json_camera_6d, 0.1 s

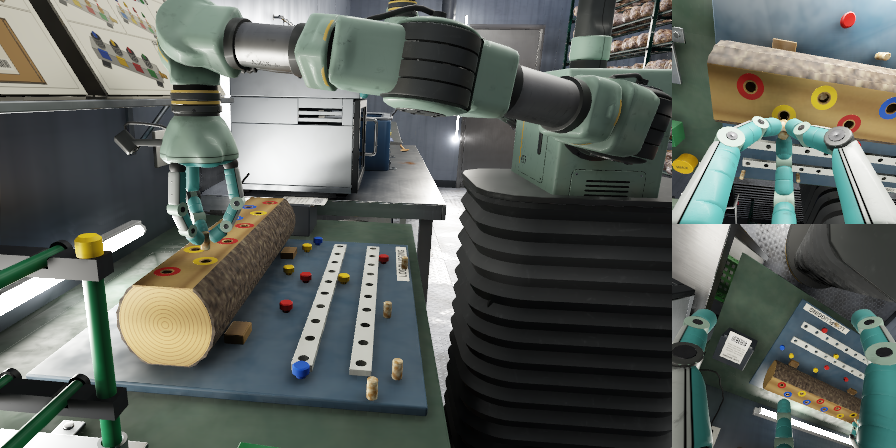R 134 -284 1035, -2 97 26, -10 26 -96, 142, tips 0 -82 147, 71 41 147, -71 41 147. L -172 10 627, -1 97 26, -54 -22 81, 7, tips 0 10 146, 10 -6 146, -11 -6 146. Base. Camera 331, 2 -97 -26
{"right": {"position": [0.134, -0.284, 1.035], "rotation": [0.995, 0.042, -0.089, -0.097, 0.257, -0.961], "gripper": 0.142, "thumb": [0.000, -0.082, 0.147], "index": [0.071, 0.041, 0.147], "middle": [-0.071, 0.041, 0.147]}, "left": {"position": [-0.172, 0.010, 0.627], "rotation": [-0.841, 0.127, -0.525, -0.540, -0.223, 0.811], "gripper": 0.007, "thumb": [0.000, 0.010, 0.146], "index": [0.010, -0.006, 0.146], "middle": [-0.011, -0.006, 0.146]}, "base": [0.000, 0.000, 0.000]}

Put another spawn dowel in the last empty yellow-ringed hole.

{"right": {"position": [0.135, -0.284, 1.034], "rotation": [0.995, 0.041, -0.089, -0.097, 0.257, -0.961], "gripper": 0.142, "thumb": [0.000, -0.082, 0.147], "index": [0.071, 0.041, 0.147], "middle": [-0.071, 0.041, 0.147]}, "left": {"position": [-0.172, 0.013, 0.628], "rotation": [-0.842, 0.125, -0.525, -0.540, -0.225, 0.811], "gripper": 0.000, "thumb": [0.000, 0.005, 0.144], "index": [0.003, -0.002, 0.142], "middle": [-0.004, -0.003, 0.142]}, "base": [0.000, 0.000, 0.000]}
